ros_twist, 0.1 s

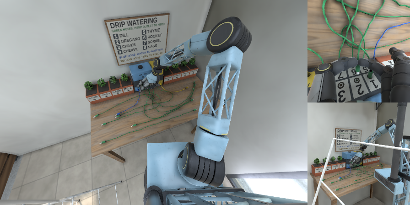R 711 231 888, -3 36 -93, -34 87 35, 0, tips 0 -14 157, 30 95 176, 0 8 159, -30 97 176. Base. Head -2 54. Camera 14 202 1605, 59 -2 -81, -3 -100 0

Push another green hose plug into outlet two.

twist: {linear: {x: 0.000, y: 0.000, z: 0.000}, angular: {x: 0.00, y: 0.00, z: 0.00}}
gripper: {position: 0.000}
thumb: {thumb_x: 0.000, thumb_y: -0.019, thumb_z: 0.020}
index: {index_x: 0.000, index_y: -0.009, index_z: -0.001}
middle: {middle_x: 0.000, middle_y: 0.036, middle_z: 0.030}
ring: {ring_x: 0.000, ring_y: 0.000, ring_z: 0.000}
cmd_vel: {linear: {x: 0.000, y: 0.000}, angular: {z: 0.00}}
head: {pan: 0.00, tilt: 0.00}
